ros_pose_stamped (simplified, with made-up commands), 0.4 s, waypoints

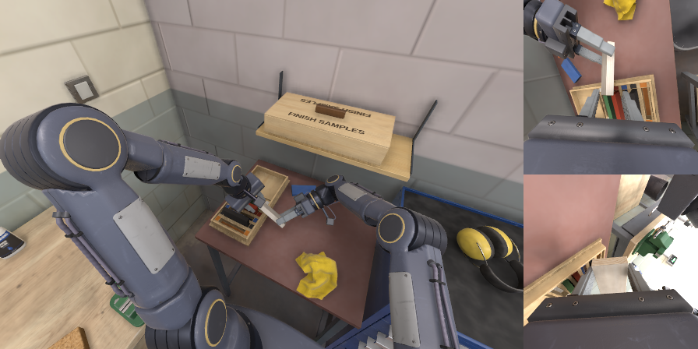R 457 190 125, -62 63 -47, -71 -20 67, 57. L 425 269 201, 40 -18 -90, -84 32 -43, 40. Base. Camera 45 41 777, 62 34 -70, 48 -88 0
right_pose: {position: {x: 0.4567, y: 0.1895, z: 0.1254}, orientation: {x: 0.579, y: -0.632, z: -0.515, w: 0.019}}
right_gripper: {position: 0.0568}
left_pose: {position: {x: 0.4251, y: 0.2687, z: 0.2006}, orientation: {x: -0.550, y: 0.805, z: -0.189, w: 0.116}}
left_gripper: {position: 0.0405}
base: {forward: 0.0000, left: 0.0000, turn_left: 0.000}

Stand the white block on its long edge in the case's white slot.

right_pose: {position: {x: 0.4432, y: 0.1984, z: 0.1370}, orientation: {x: 0.547, y: -0.613, z: -0.569, w: 0.040}}
right_gripper: {position: 0.0469}
left_pose: {position: {x: 0.4045, y: 0.2466, z: 0.2137}, orientation: {x: -0.512, y: 0.817, z: -0.228, w: 0.138}}
